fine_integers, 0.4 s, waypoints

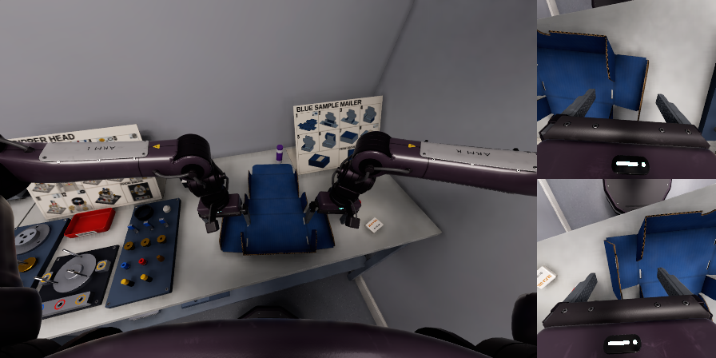R 416 -185 99, -1 11 -99, -3 99 11, 110. L 407 125 99, 0 -10 -99, -3 99 -10, 110. Base. Head 0 49. Camera 134 0 624, 66 0 -76, 0 -100 0
41646,-18496,9888,532,-31309,-1700,10974,40668,12452,9917,-552,31350,-1600,11000,0,0,0,8,8516

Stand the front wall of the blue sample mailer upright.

42185,-15818,14269,4449,-31361,-2634,6974,46878,10947,13431,-789,33184,-1296,7000,12,-1,2,-7,8503
